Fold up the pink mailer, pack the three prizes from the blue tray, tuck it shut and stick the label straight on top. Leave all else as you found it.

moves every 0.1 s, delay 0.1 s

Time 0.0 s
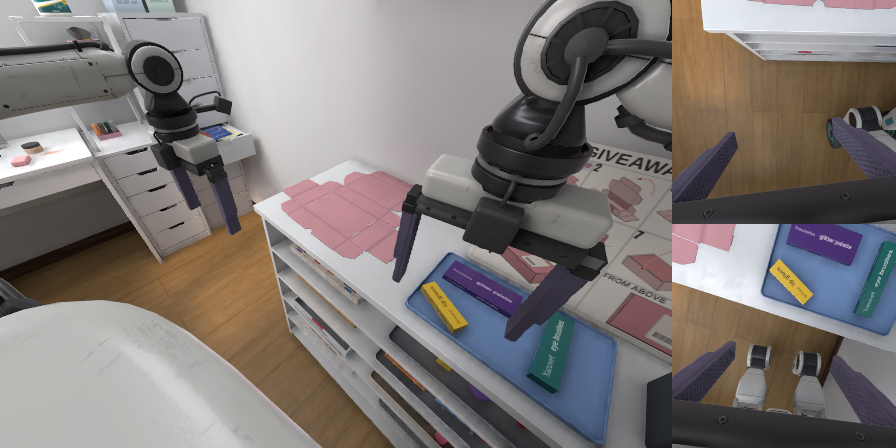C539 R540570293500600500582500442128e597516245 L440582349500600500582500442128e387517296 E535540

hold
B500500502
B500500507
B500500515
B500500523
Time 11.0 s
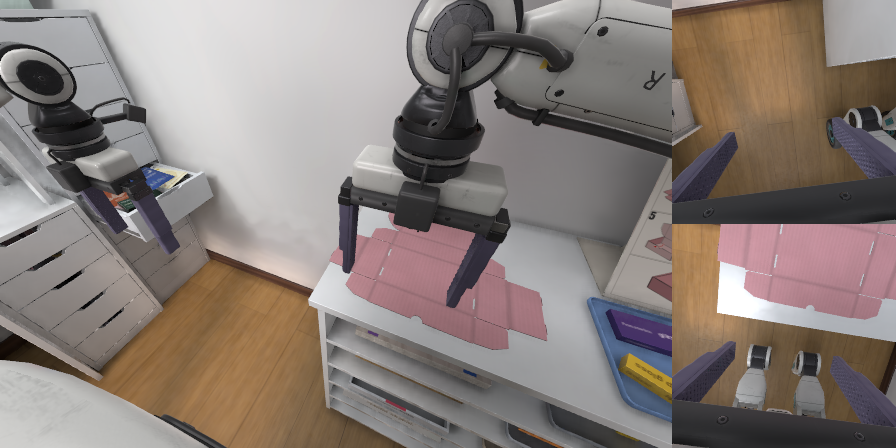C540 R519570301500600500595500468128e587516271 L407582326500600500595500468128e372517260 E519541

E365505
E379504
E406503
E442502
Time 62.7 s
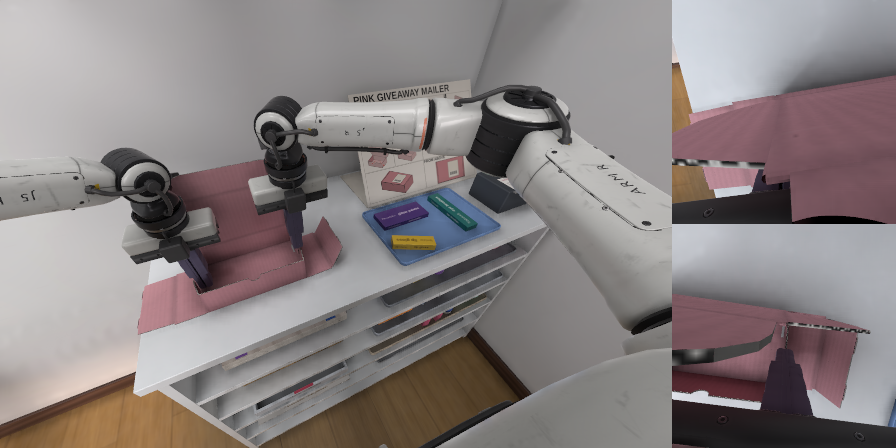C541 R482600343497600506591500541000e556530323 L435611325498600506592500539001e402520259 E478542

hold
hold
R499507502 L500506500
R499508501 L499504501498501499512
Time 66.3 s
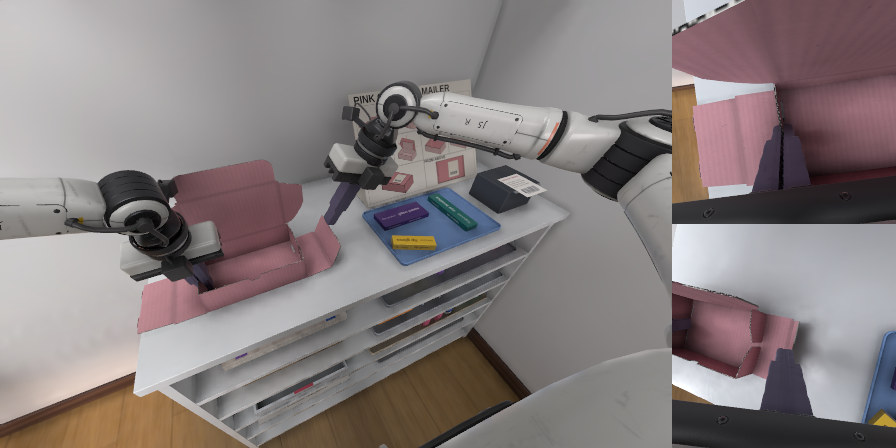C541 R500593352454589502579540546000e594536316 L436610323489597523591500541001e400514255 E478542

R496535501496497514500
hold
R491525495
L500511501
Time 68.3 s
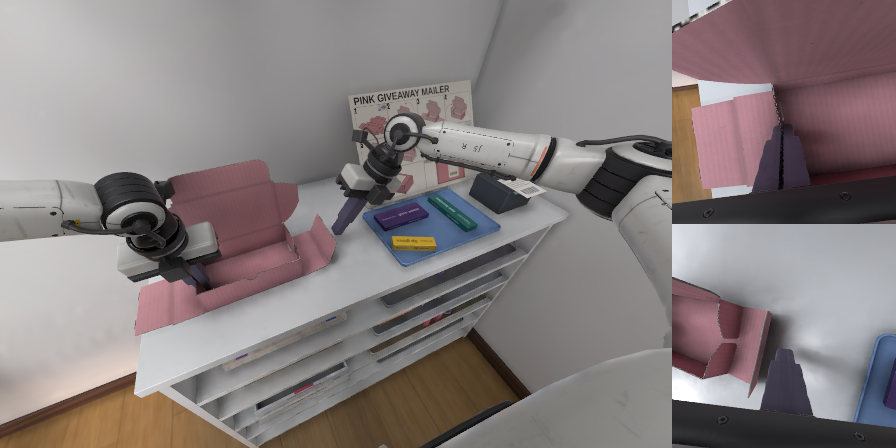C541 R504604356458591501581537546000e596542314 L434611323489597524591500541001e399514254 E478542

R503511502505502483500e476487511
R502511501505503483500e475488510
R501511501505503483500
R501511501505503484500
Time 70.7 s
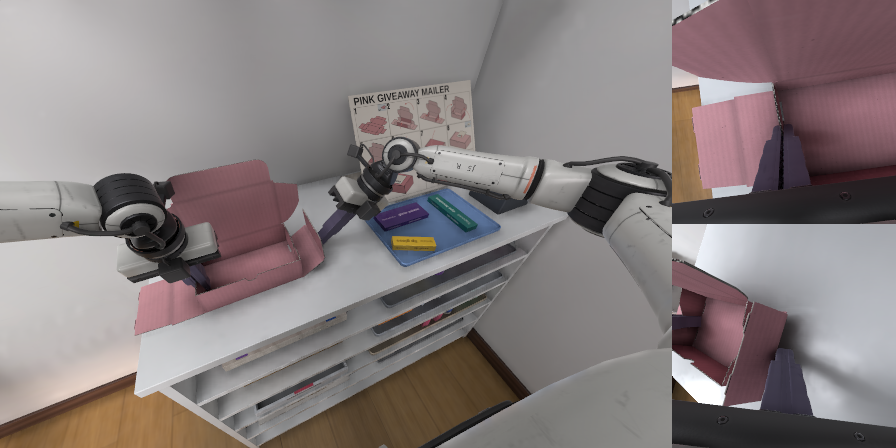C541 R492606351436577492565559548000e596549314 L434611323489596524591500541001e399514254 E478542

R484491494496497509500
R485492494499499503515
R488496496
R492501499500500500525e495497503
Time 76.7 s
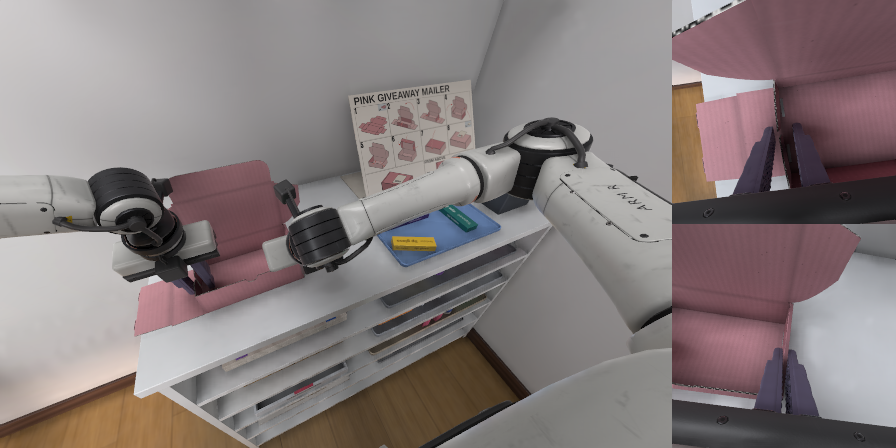C541 R480604341473576559591500542005e569539322 L435606321489597523591500541024e399513253 E478542

L509443489501500499476e499472481
L518458503503502493500e498485487
L530476520506504485500e494504496
L540495536509506478500e491522505
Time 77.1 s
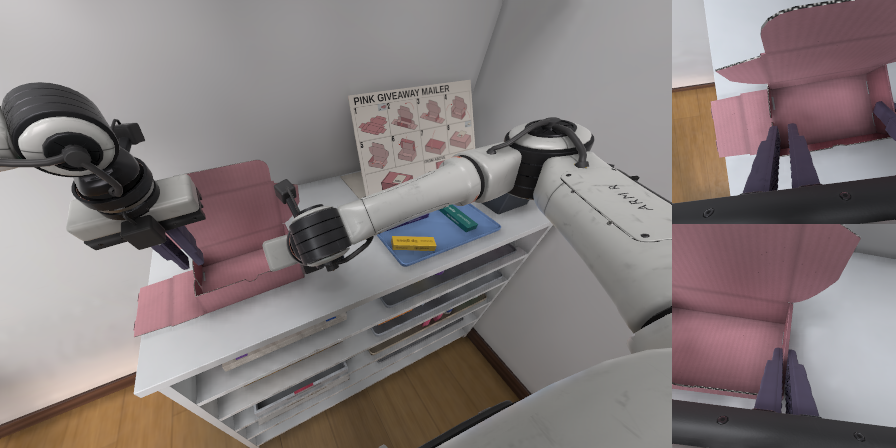C541 R480604341473576559591500543005e569539322 L442585320497596527592492539002e397503246 E478542

L545506545512507474500e492533512
L546510548513507473500
L546511546512507474500
L546519540510505480500
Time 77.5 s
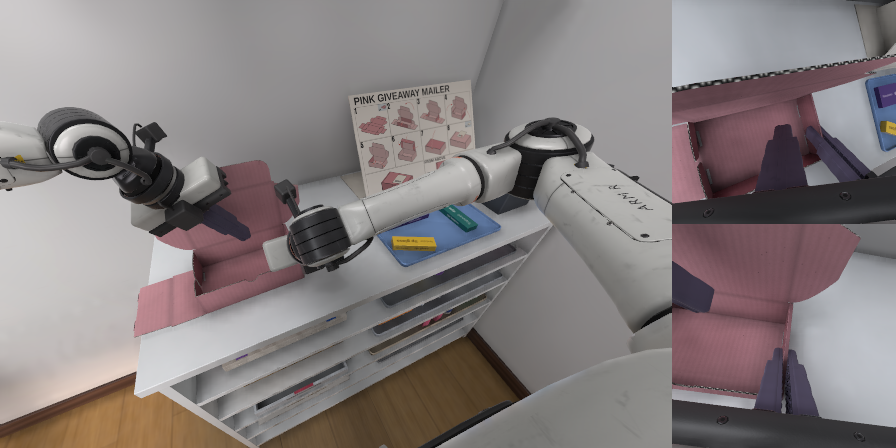C541 R480605341473576559591500542005e570539322 L461587339535585540585453526000e395516250 E478542

L542525532507503487500
R500504500 L527522518
R500506500 L509516506502500498500
R500509500 L501513501
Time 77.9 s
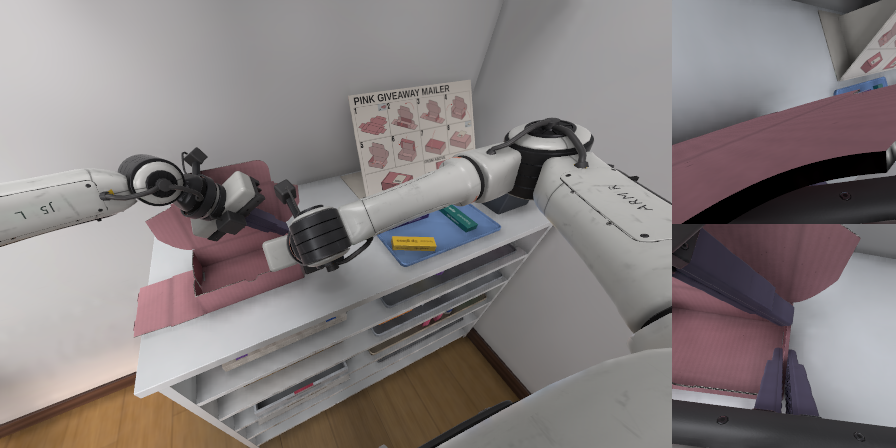C541 R480605341472576559591500542005e569539322 L475596350549575544577439519000e400531259 E478542

R500512500 L499515500
R500515500 L499520500
R500517500 L499524500
R500519500 L499525500e504503503
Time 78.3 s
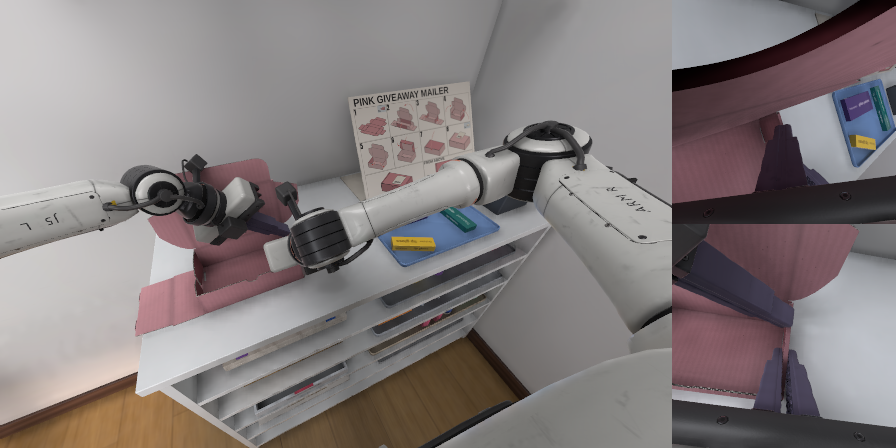C541 R480606342472576559591500542006e569540323 L475598351550573546575437517000e399534260 E478542

R500519500 L501524500e505502504
R500519500
hold
hold
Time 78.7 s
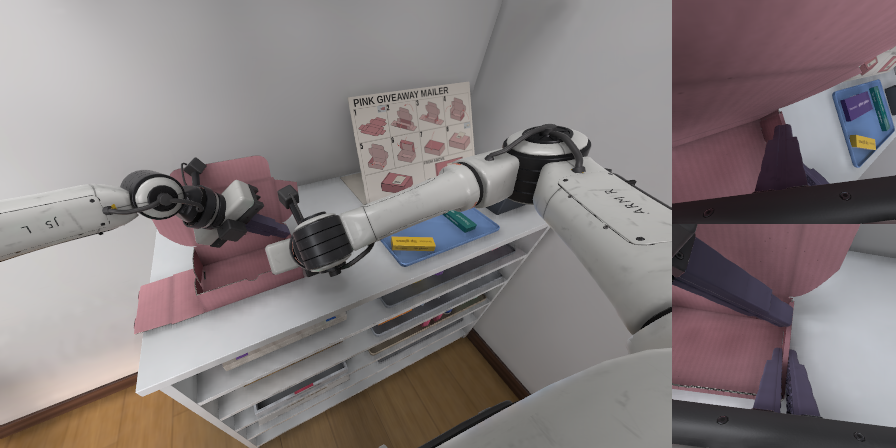C541 R480606342471575560591501542007e570541323 L475598351551572547575436517000e399534260 E478542

hold
hold
hold
hold
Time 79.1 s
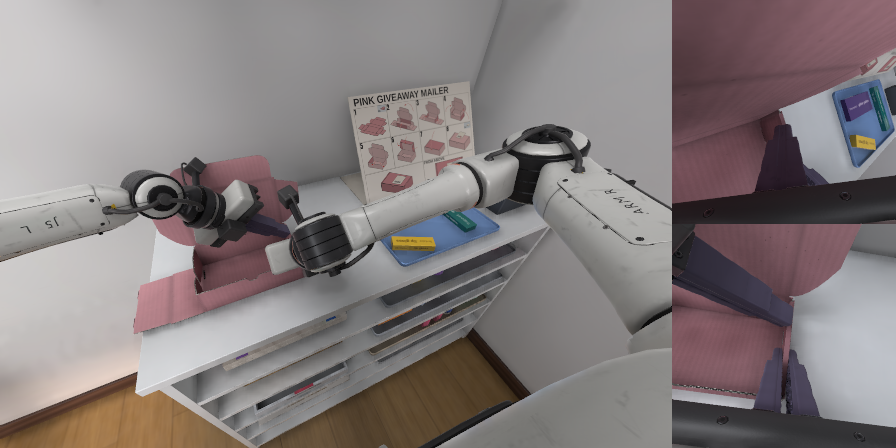C541 R480607342472575560591501542006e570541323 L475598351551572547575436517000e398534260 E478542

hold
R500510500 L492499496
R500506500 L481477491496500505500
R500504500 L467464483494499508500
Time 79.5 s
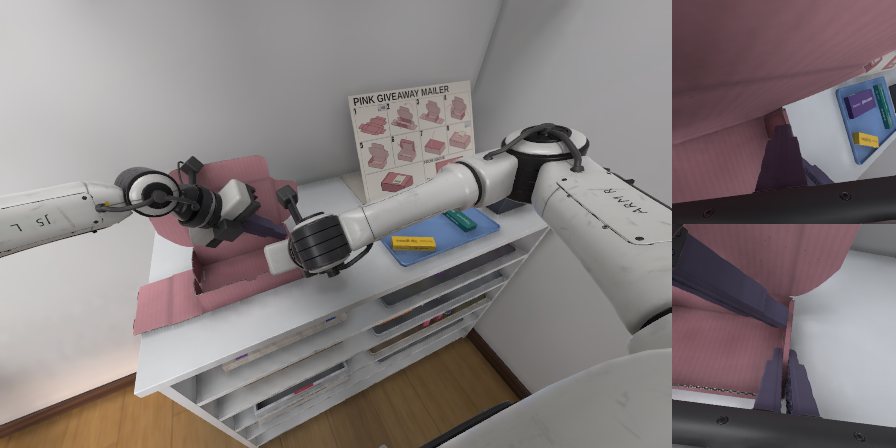C541 R480606341472575559591500542006e569540322 L472596348550574545576438518000e398533258 E478542

R501504500 L455473472490499513500
R505504501499500499500 L447486467487499516500e490470481
R509504503499501499500 L443495464486498517500e493472483
R513504504499502499500 L442502465486498517500e493479483
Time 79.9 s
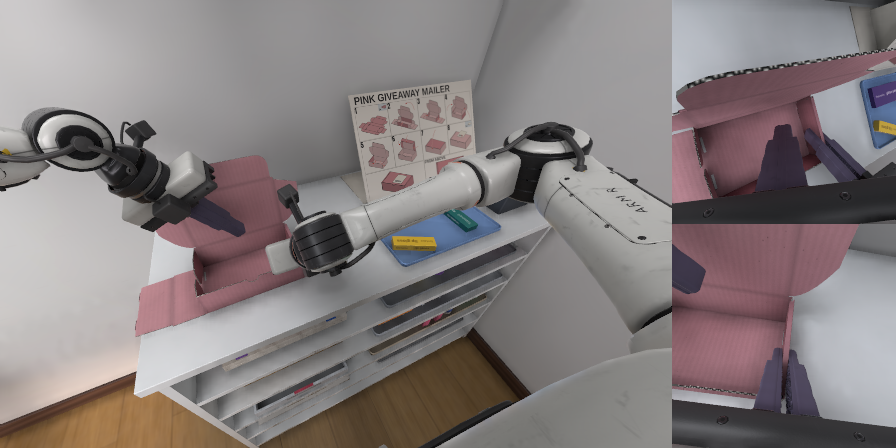C541 R481606341472576559591500542006e570540322 L453586336534587535586456527000e393521250 E478542

R514504504499502499500 L440508467487498516500e493487485
R514504504499502499500 L439513469488498515500e493493487
R512504504499502499500 L440516471489498515500e493497488
R508504503 L441520472489498514500e493500490
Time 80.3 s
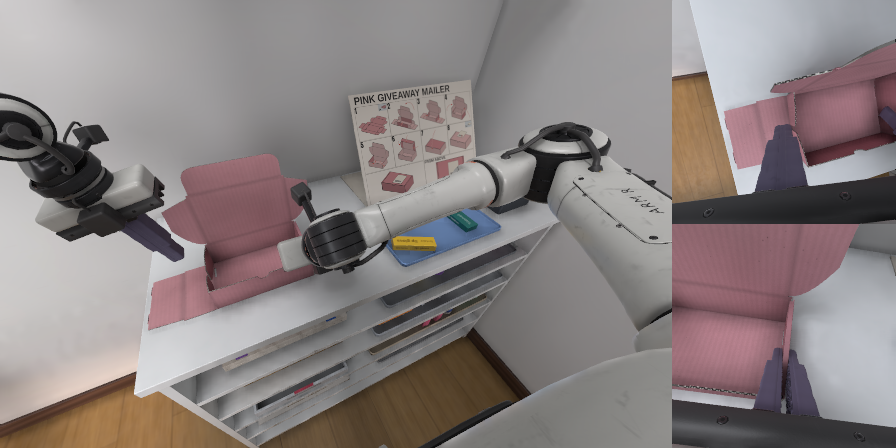C541 R486606343473576560592500540006e575540321 L427589323512597519592482536000e389514242 E478542

L446526475490498513500e494503493
R502505500 L465541483493499509500e496511500
R502506500 L485551492e498518506
R502507500499501499500 L497537498
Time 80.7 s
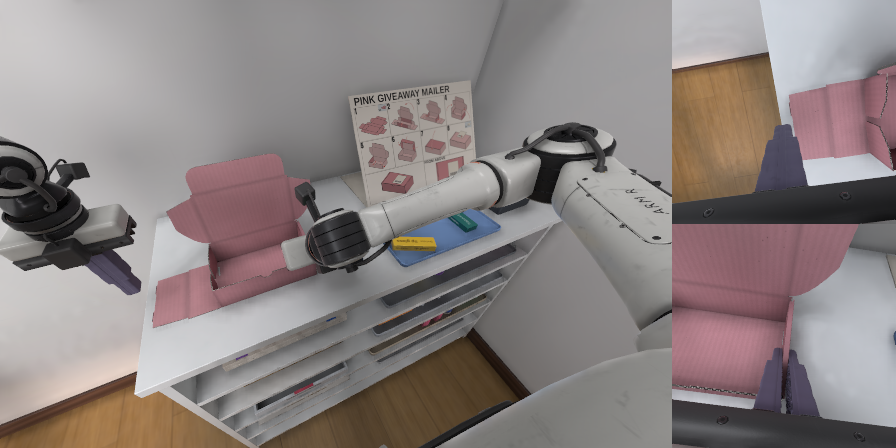C541 R487607343474576560592500540006e576540321 L409603314497600508592500539000e386517240 E478542

hold
L500501501
hold
hold
hold
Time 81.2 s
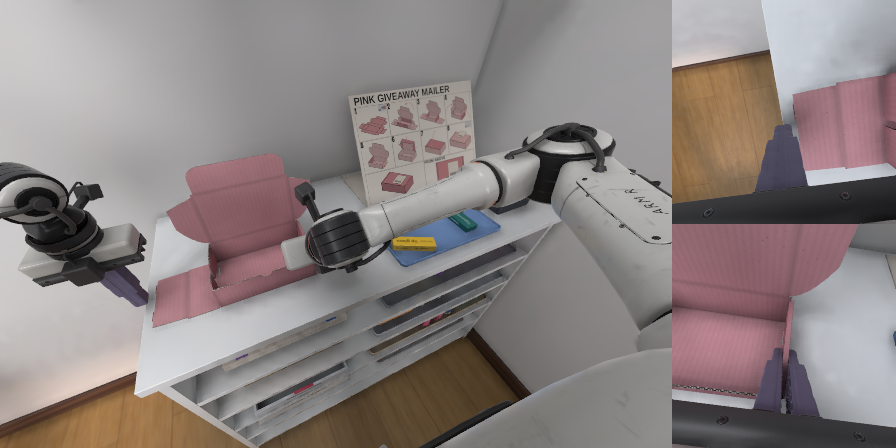C541 R487606343474576560592500539006e576540321 L408609313497600508592500538000e386520241 E478542

L501500500
L501499500
hold
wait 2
L502508499500499500500
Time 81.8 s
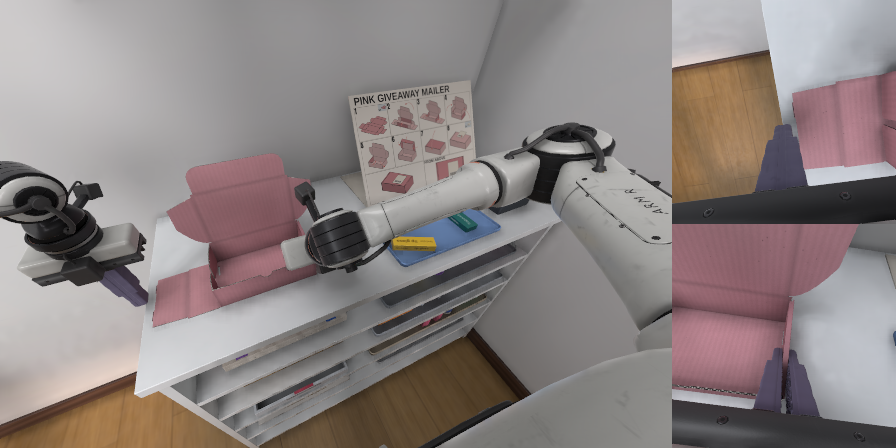C541 R487606343474576560592500539006e576540321 L409609313497600508592500538000e386520241 E478542

L505513499
L508510501500499500500
L509503503
L509502504
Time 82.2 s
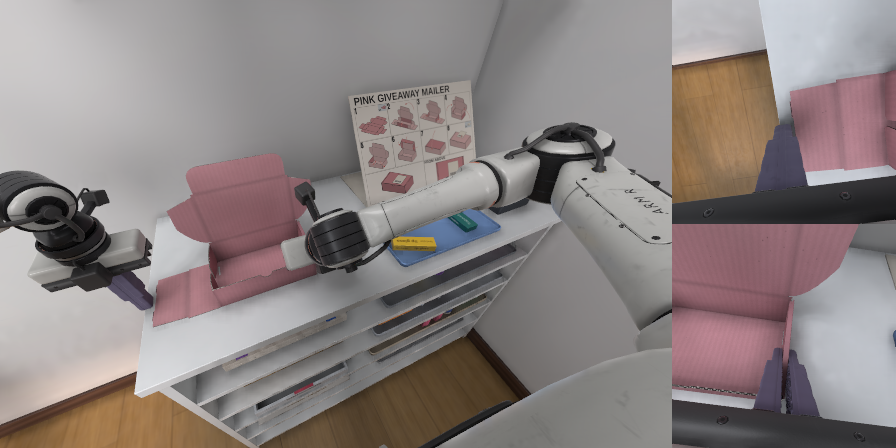C541 R487607344474576560592500539006e576540321 L410612313496600508592501540000e386521242 E478542

L506502503
R501507500 L506502503
hold
L506498503
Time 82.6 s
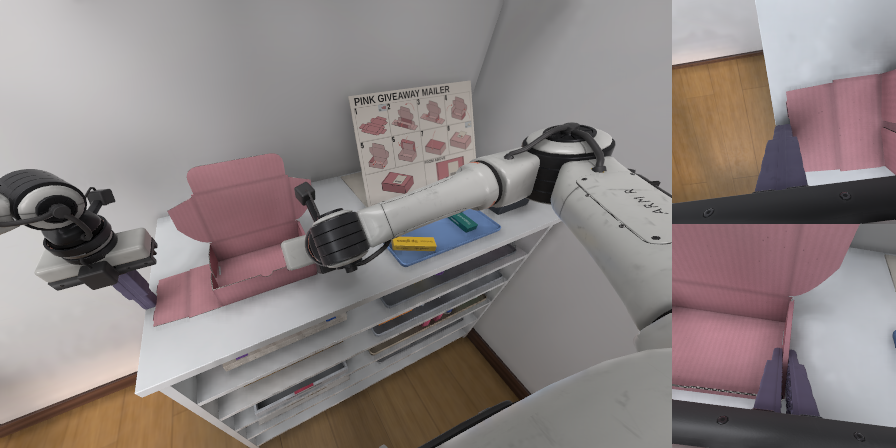C541 R488607344475576560592500539006e576540322 L411612314495600507592502540000e387521243 E478542

L506494502
L506488503
L507485503
L510484505
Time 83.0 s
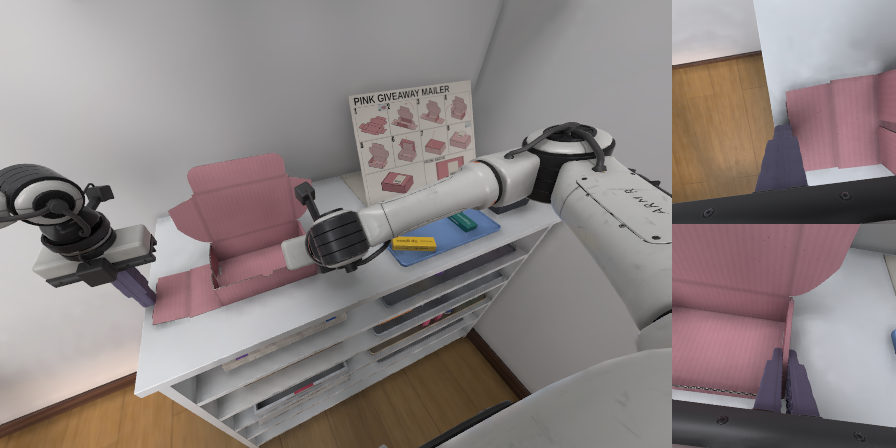C541 R488606344475576560592500539006e576540321 L412610314495600507592501540000e388520243 E478542

L512486505
L514489506
L516492507
L519495508
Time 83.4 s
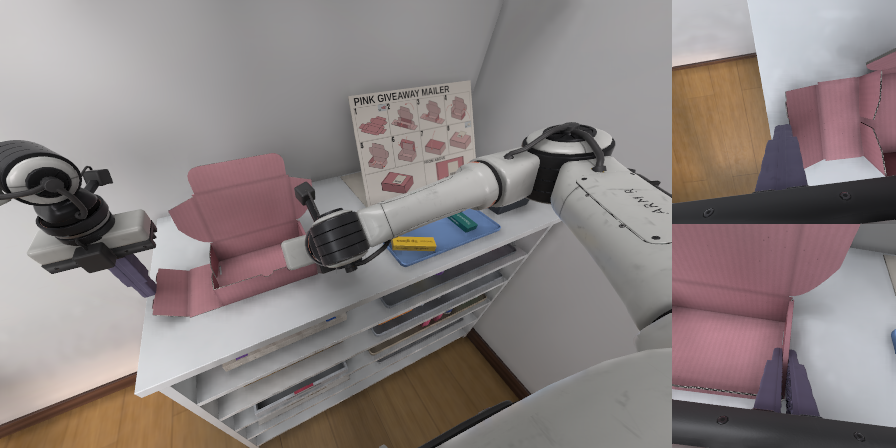C541 R488607344475576560592499539006e576540321 L415603315495600507592501540000e389517244 E478542

L520498509
L519500509
L518501509
L517504508e511499512
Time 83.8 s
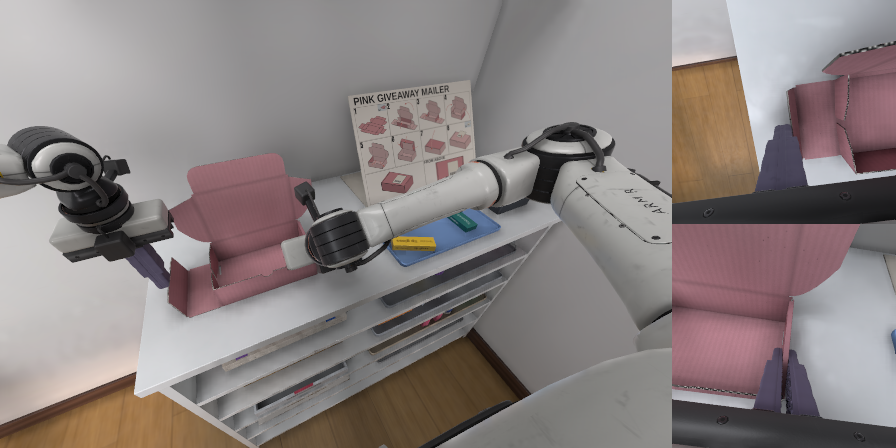C541 R488606344475576560592500539006e576540321 L423601318496600507592501540000e393516248 E478542

L516507508e511499511
L514510507
L510510505
L498501500
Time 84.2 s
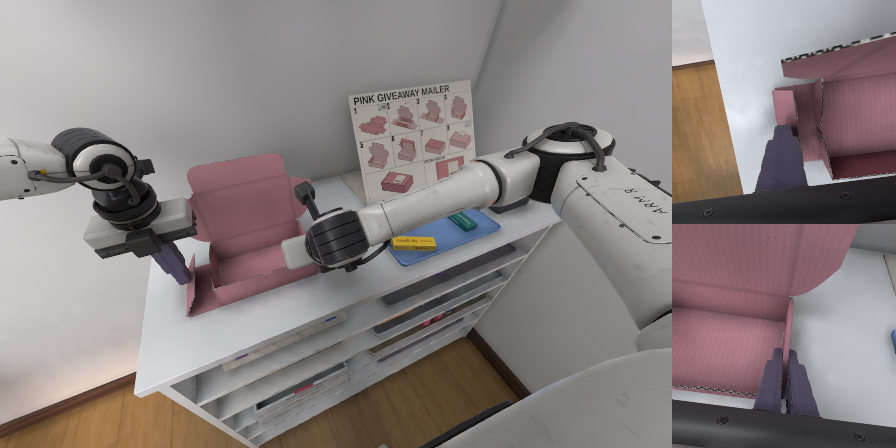C541 R488606344475576560592500539006e576540321 L430603321496600508592500540000e397516253 E478542

L486492495
L479491492
L476497490
L472504489500500501500
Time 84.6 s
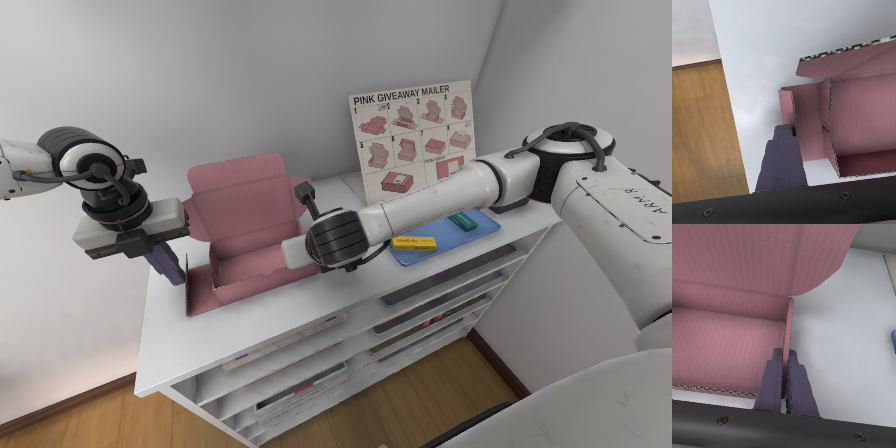C541 R488606344475576560592500539006e576540321 L426601320497600508592500540000e394516250 E478542

L472511488501500501500
L480520492503500501500
L489526496504500502500
L496521499504500502500e497504498
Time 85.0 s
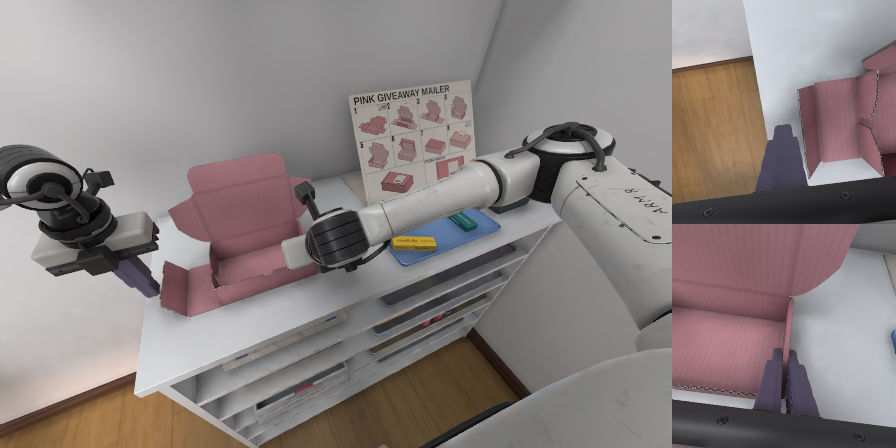C541 R488606344475576560592500539006e576540321 L415606315496599510592500540000e388518243 E478542

L501513501504500502500
L509506505
L517502507
L523503510
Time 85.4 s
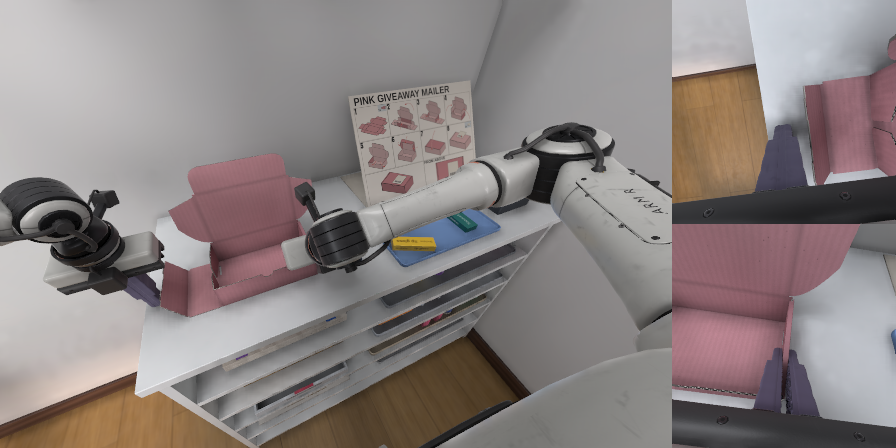C541 R488607344475576560592500539006e576540322 L415612315492598515592501540000e387519243 E478542

L522503510
L519503508
L515502506502500498500
L510500505507502496500
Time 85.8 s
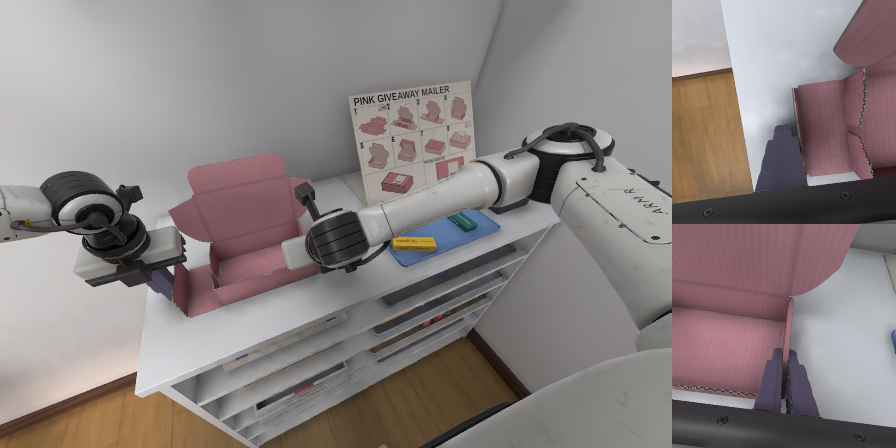C541 R488607344475576560592500539006e576540321 L422612318492599515592501540000e391519248 E478542

L505498503512503492500
L504496502512504487500
L504495502509504484500
L505495503508505483500
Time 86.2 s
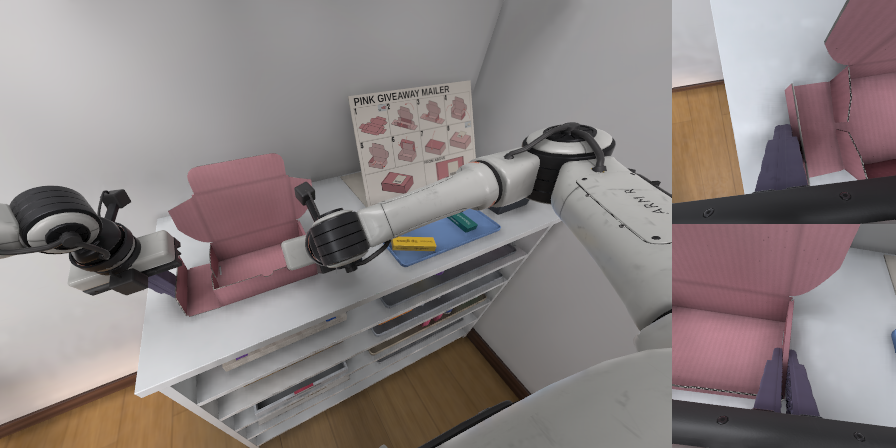C541 R488607344475576560592500539006e576540321 L424611319503596528592487536000e385521240 E478542

L505496503507505483500
L505496502507505483500
L505495502507506483500
L506494503507505484500
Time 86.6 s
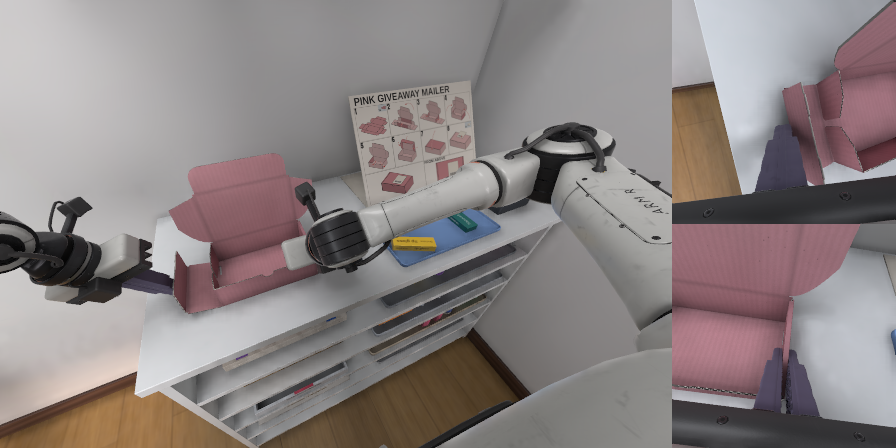C541 R488607344475576560592500539006e576540321 L425609320528588537588461527000e378529228 E478542

L508493504507504485500
L513491506507505484500
L518490508507505484500e499516497
L520492508504503490500
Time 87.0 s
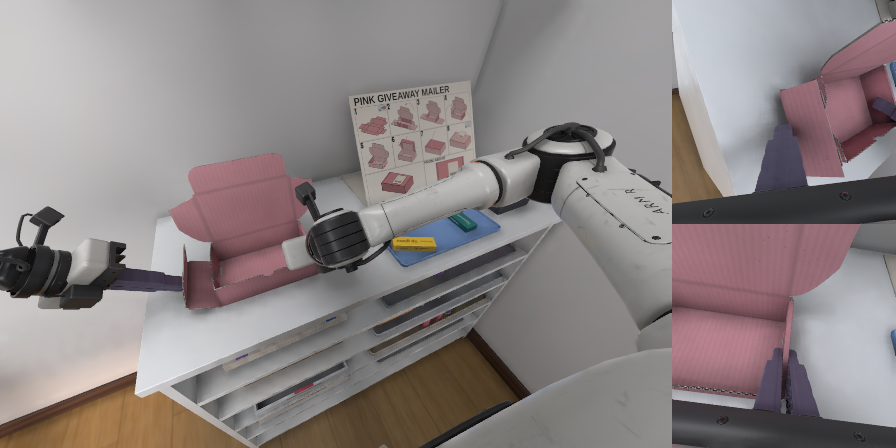C541 R488607344475576560592499539006e576540322 L427606321550575543578439516000e375538222 E478542

L521495508501502496515
L518501507
L510504507500500500525
L504502505
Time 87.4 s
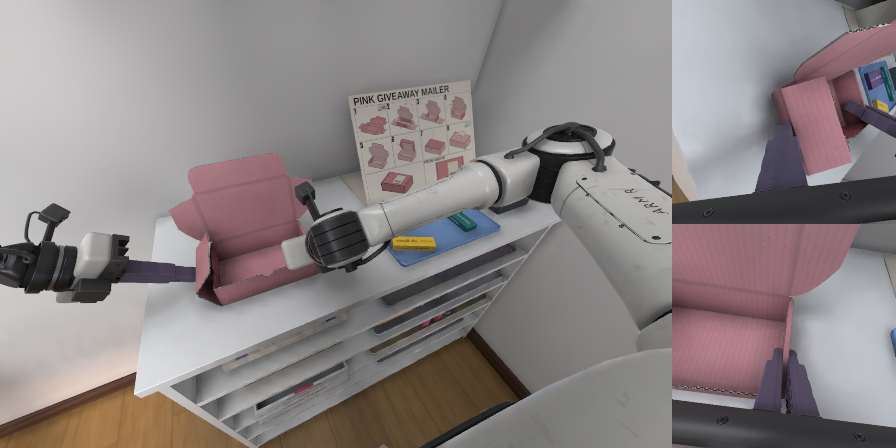C541 R488606344475576560592500539006e576540321 L434602324558569544572432512000e375539223 E478542

L503500503500500500518
L501496502
L500493502
L501490502
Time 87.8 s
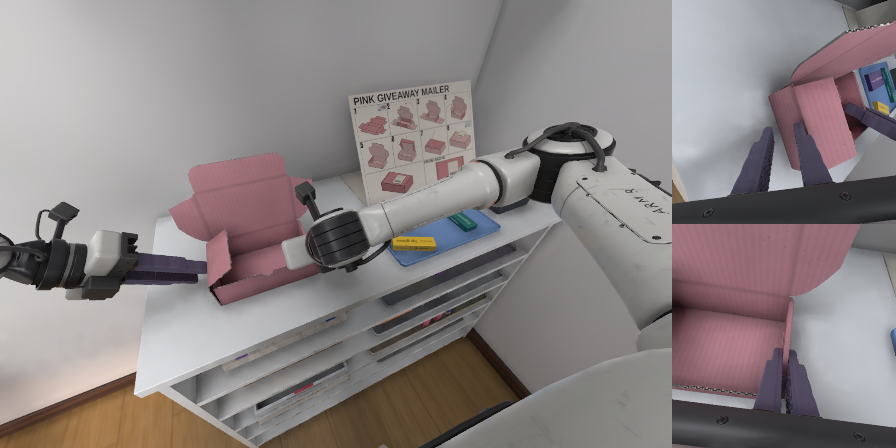C541 R488606344475576560592500539006e576540321 L435602325557569545572432512027e376539225 E478542

L503490502
L505492503
L507494503500500500503
L505497503
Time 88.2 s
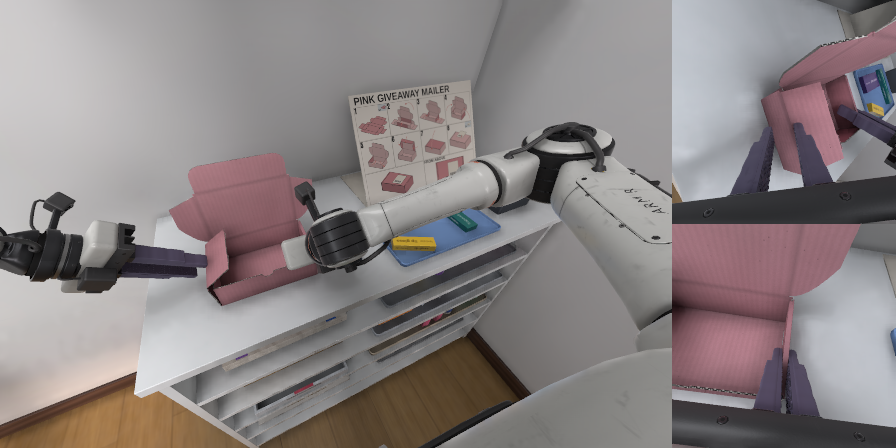C541 R488606344475576560592499538006e576540321 L437598326557569545572432512028e376537225 E478542

hold
hold
hold
hold
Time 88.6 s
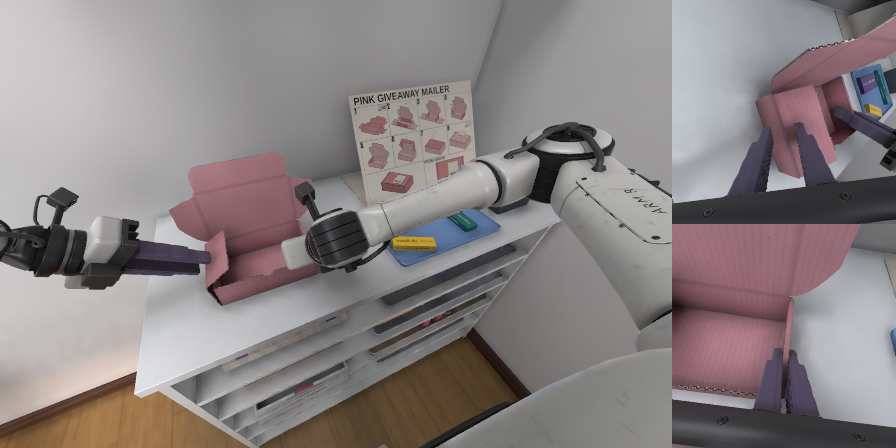C541 R488606344475576560592499538006e576540321 L438597326557569545572432511031e376537226 E478542

hold
hold
L510502501499499503504
L520504501498498506509
L518506501499497511500
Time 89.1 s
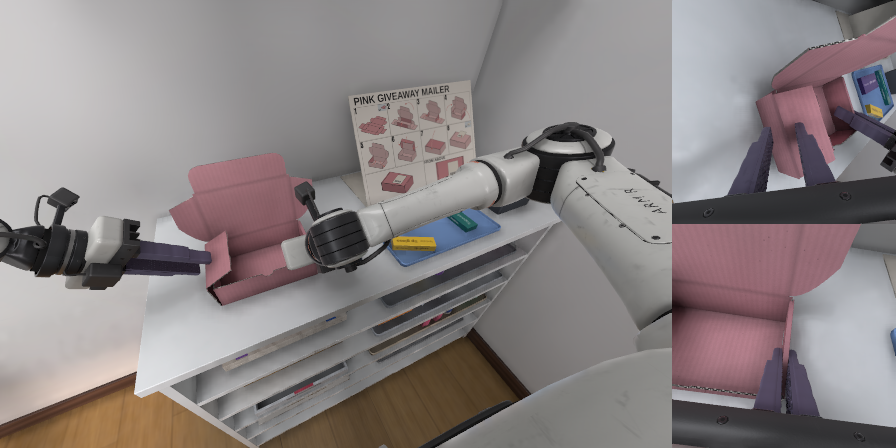C541 R488606344475576560592499539006e576540321 L439597327556570545573433512031e377536227 E478542

L509508500501496516512e510468515
R499505499 L505508500502495518500
R499504499 L504508500502494517500
L502508499502494517500
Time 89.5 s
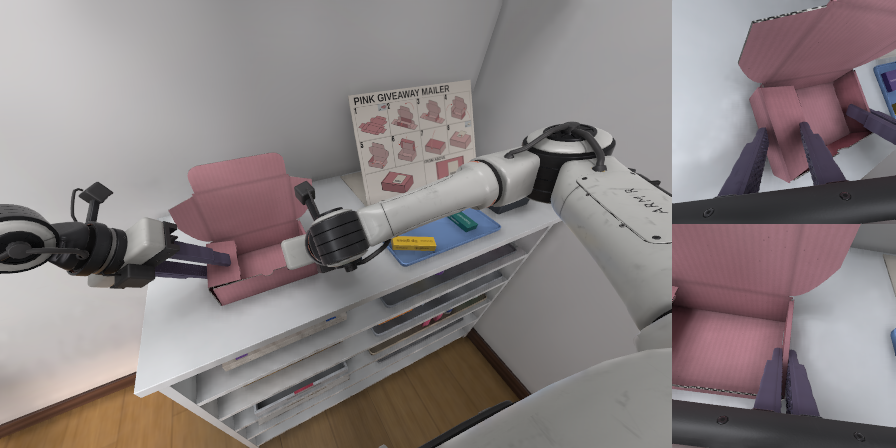C541 R488606344475576560592499539006e576540321 L445600326537579548585450516043e381524234 E478542

L501508499502494517493
L500507499502493517494
R499503499499500500518 L499506498503492517485
R499502499 L498505498503491516500
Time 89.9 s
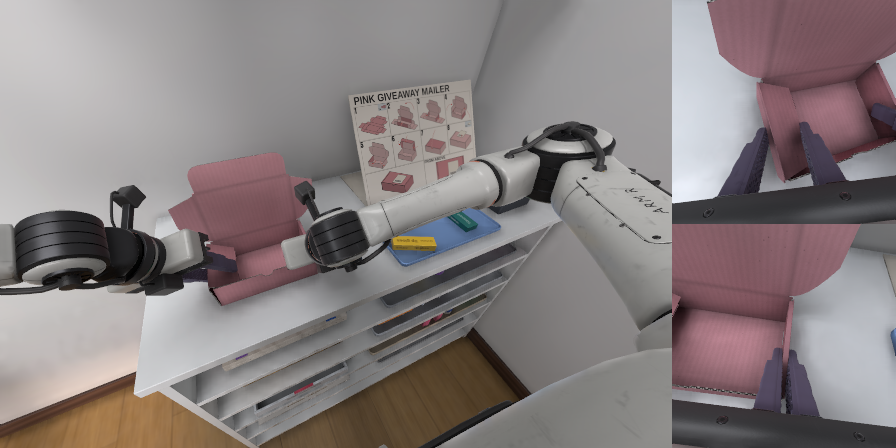C541 R488606344475576560592499539006e576540321 L445603326511584553593472523037e389515242 E478542

R499501499 L497504497503491516481
R500499501 L496503497503491516500
R500498501 L496503497503491514490
L495503497502494509500
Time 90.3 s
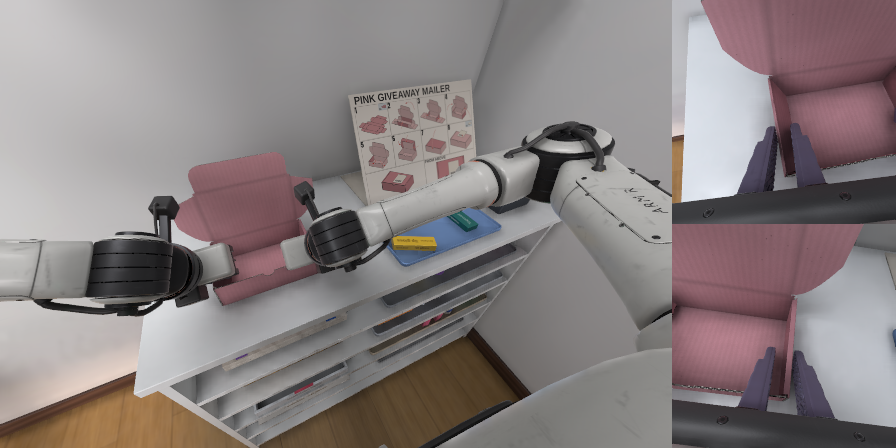C541 R488606343475576560592500539024e576540321 L444604325484580558594494535019e399512253 E478542

L495502497502498504497
L495502497
hold
hold
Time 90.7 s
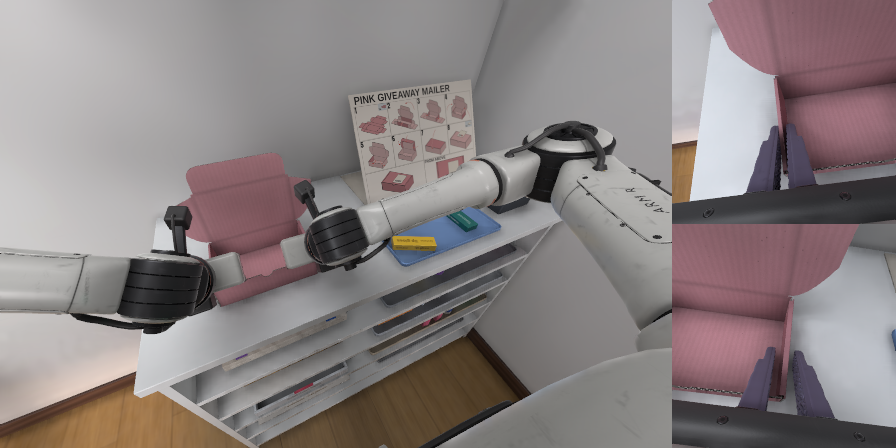C541 R488606343475576560592500539024e576539321 L443604323474576559592500540008e403513256 E478542

hold
hold
hold
hold
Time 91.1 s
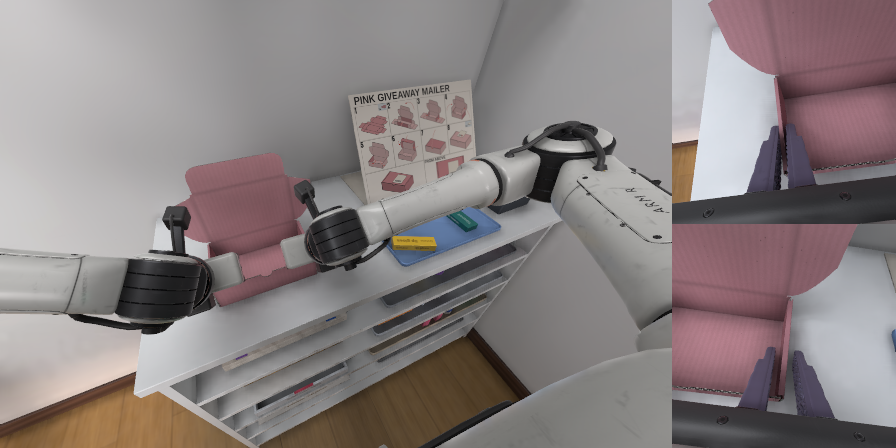C541 R488606343475576560592500539024e576539321 L442604323474576559592500540008e403513256 E478542

hold
hold
hold
hold
